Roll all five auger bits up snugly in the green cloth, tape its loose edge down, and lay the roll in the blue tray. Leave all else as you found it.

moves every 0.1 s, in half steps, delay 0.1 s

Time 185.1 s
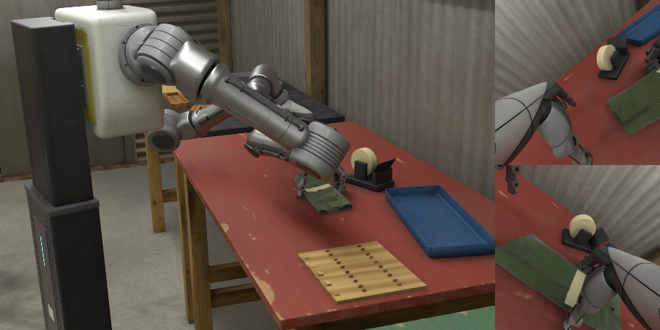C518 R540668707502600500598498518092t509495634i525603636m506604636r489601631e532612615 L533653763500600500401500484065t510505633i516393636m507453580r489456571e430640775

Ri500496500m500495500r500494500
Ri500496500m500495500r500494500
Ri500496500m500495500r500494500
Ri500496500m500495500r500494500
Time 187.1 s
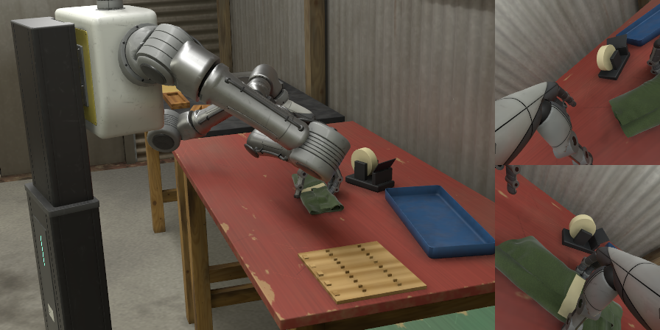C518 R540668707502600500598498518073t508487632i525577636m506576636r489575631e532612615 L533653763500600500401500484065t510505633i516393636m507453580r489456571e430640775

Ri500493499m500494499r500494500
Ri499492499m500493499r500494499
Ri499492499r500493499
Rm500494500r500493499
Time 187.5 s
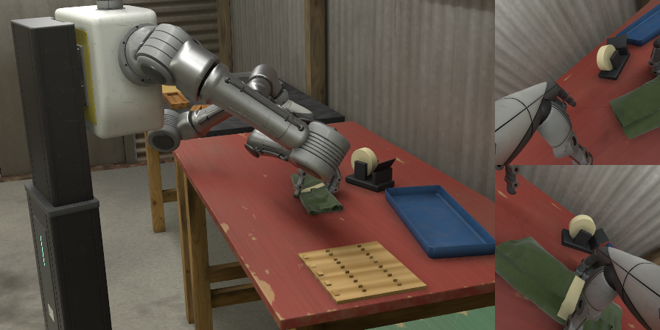C518 R541668707502600500598498518072t508485631i525573636m506572636r489571632e532612615 L533653763500600500401500484065t510505633i516393636m507453580r489456571e430640775

R496500499i500493499m500494499
Ri500493499m500493499r500499499
Ri500498499m500493499r500499499
Rm500496499
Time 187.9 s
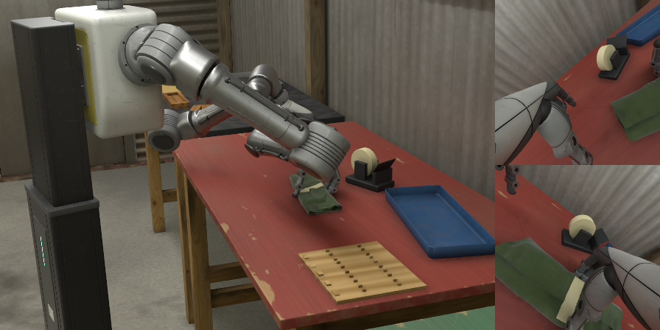C518 R540668707502600500598498518071t508482630i526570636m507569636r488568632e532612615 L533653763500600500401500484065t510505633i516393636m507453580r489456571e430640775

Rt501521506i498491498m500495498r500498499
Rt501534507i498484495m499491496r500496499
Rt501543506i497479493m499488495
Rt501536506i498482494m499490496
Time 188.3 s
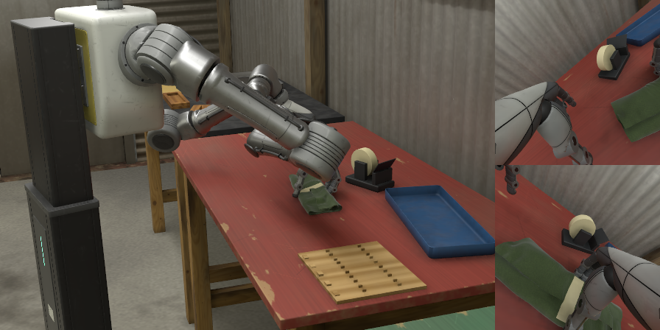C518 R540667707502600500598498518070t508484631i525570636m507569636r488569631e532612615 L533653763500600500401500484065t510505633i516393636m507453580r489456571e430640775

R496494499502500494500t501529506i498486496m500492497r500497499
R494486498503500484500t501522505i499490497m500494498
R494480498505500475500t500514504i499494499m500496499r500499500
R494470500505500468500t499502500i500500501m500499500
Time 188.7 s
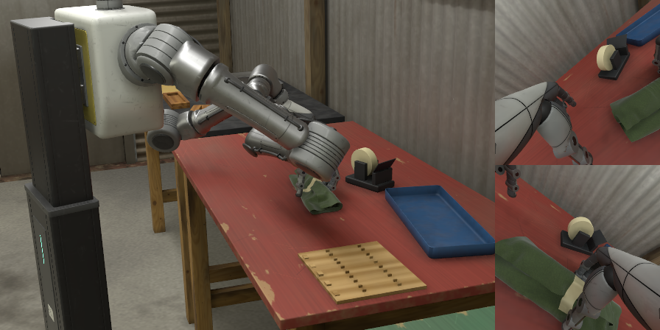C518 R540666707506600501598494518046t510500636i524560633m506564634r488566631e532613616 L533653763500600500401500484065t510505633i516393636m507453580r489456571e430640775

R492466500506500466500t499503500i500499500r501500500
R492464500506500466500t499505500i500498499m500498500r500499500e500502513
R494458500507500471500t499505501i500497499m500498500e504496514
R496446501505500476500t499506500i500497499r500499500e509492513
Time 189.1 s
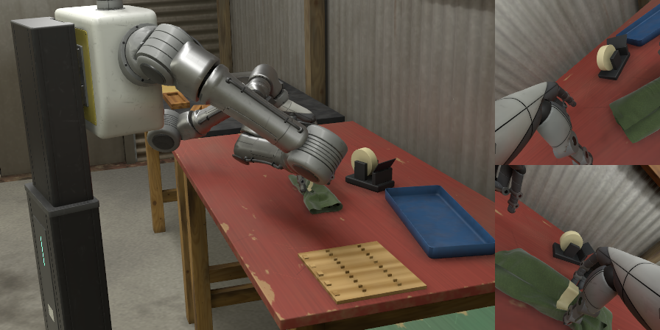C518 R540659707529596505594470517042t511503636i524560634m506562634r489566631e531614617 L533653763500600500401500484065t510505633i516393636m507453580r489456571e430640775

R496448501503500482500t499506500i500497499m500498499r500499500e509490513
R496454499501500488500t498506500i500497499r500498500
R496470499500500494500t498487497i501504502m500499501r500497500
R498486499t498489497i501503503m500499502r500496500
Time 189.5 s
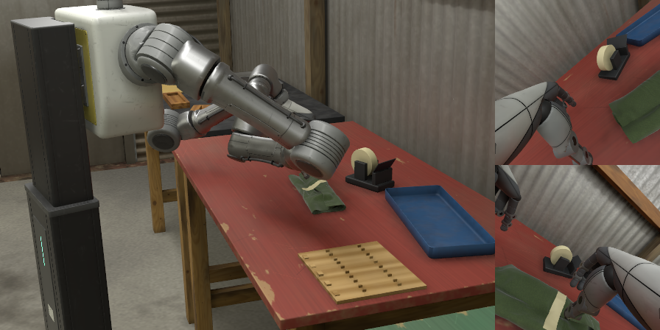C518 R540649707542590508589457516032t512510637i524556633m506560633r489565631e533612619 L533653763500600500401500484065t510505633i516393636m507453580r489456571e430640775

Ri501502502m500498501r500496500
Rt500499499i500497501m500496501r500495500
Rt501504500i500495500m500495500r500495500
Rt501506500r500495500
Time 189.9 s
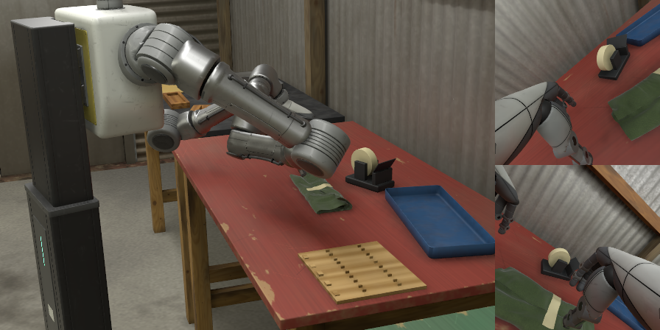C518 R540647707543590508589457516043t510499634i525559635m506558635r489560631e533612620 L533653763500600500401500484065t510505633i516393636m507453580r489456571e430640775

Rt501505500
Rt501506500
Rt501508500
Rt502510500
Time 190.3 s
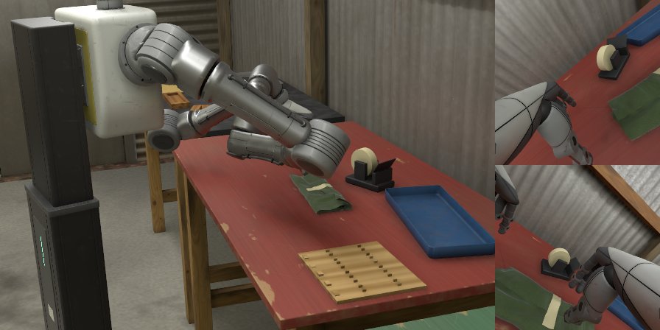C518 R540647707543590508589457516033t511506634i525555635m506554635r489555631e533612620 L533653763500600500401500484065t510505633i516393636m507453580r489456571e430640775

R498498499501500498500t502511500
Rt502511500
Rt502511500
Rt502511500
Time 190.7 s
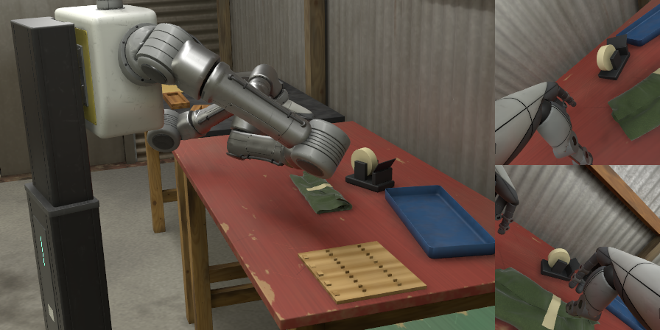C518 R540647707543590508588456516020t513518634i525555635m506554635r489555631e533612620 L533653763500600500401500484065t510505633i516393636m507453580r489456571e430640775

Rt501509500
Rt501508500
Rt501507500
Rt501506500
